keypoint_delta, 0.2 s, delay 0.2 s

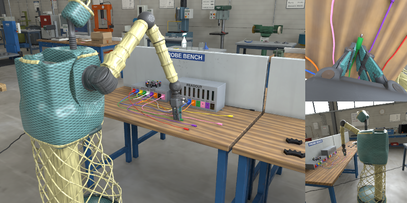R 165 753 1869, 7 100 -6, -58 0 -81, 13. Base. Camera 774, -1 32 95, 100 2 0

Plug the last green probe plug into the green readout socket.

R511452512490499495512499511 B500500500
